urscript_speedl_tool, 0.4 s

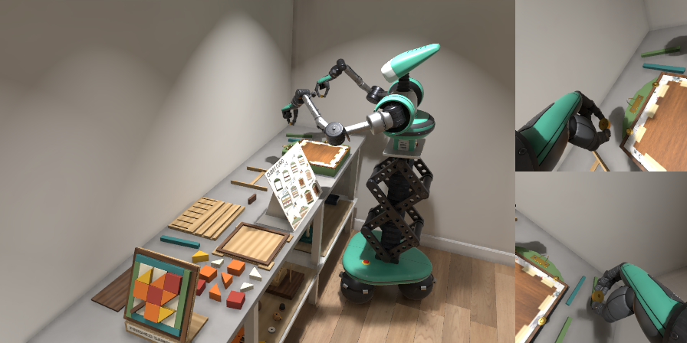R 402 737 2636, 0 100 0, -91 0 41, 17, tips 15 29 124, 24 62 125, 6 62 125, -10 43 56, -22 42 51. L 192 824 2370, 1 100 0, 61 -1 -79, 9, tips 16 -31 124, 16 -64 125, 7 -45 63, -10 -43 56, -22 -42 51. Base. Camera 1089, 0 43 90, 100 0 0

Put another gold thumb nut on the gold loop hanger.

speedl(in_tool([0.000, 0.000, 0.000, 0.00, 0.00, 0.00]), a=5) # right
rq_move(249) # right
set_thumb([0.000, 0.000, 0.000]) # right
set_index([0.000, 0.000, 0.000]) # right
set_middle([0.000, 0.000, 0.000]) # right
set_ring([0.000, 0.000, 0.000]) # right
set_little([0.000, 0.000, 0.000]) # right
speedl(in_tool([0.077, -0.114, 0.193, 0.02, 0.01, -0.09]), a=5) # left
rq_move(255) # left
set_thumb([0.000, 0.000, 0.000]) # left
set_index([0.000, 0.000, 0.000]) # left
set_middle([0.000, 0.000, 0.000]) # left
set_ring([0.000, 0.000, 0.000]) # left
set_little([0.000, 0.000, 0.000]) # left
set_base([0.000, 0.000, 0.000])
